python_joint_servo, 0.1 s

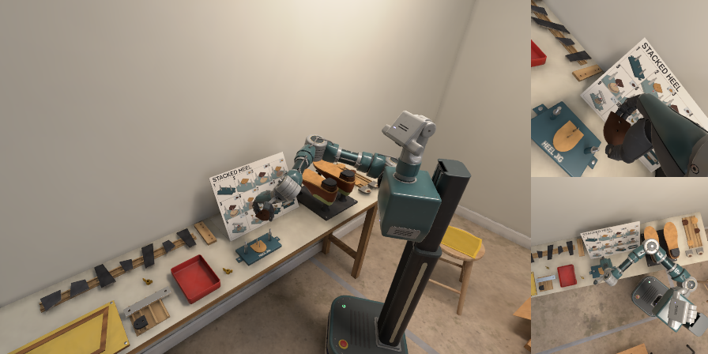R joints 100 8 -96 91 62 -103 104, 565 69 157, 2 -11 -99, 90 -44 7, 53, tips 15 11 124, 23 78 125, 7 78 125, -10 42 56, -22 42 51. Torso joints 631. Base. Camera 340 989 937, 20 -82 -53, -97 -24 1
arm.servo_j([1.741, 0.131, -1.669, 1.584, 1.077, -1.792, 1.817])
arm.gripper.move(0.053)
arm.move_thumb(0.015, 0.011, 0.124)
arm.move_index(0.023, 0.078, 0.125)
arm.move_middle(0.007, 0.078, 0.125)
arm.move_ring(-0.010, 0.042, 0.056)
arm.move_little(-0.022, 0.042, 0.051)
torso.move(0.631)
base.move(0.000, 0.000, 0.000)

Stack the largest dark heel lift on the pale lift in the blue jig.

arm.servo_j([1.658, 0.006, -1.670, 1.416, 1.077, -1.791, 1.967])
arm.gripper.move(0.038)
arm.move_thumb(0.016, 0.022, 0.123)
arm.move_index(0.023, 0.072, 0.125)
arm.move_middle(0.006, 0.072, 0.124)
arm.move_ring(-0.011, 0.042, 0.056)
arm.move_little(-0.021, 0.041, 0.051)
torso.move(0.630)
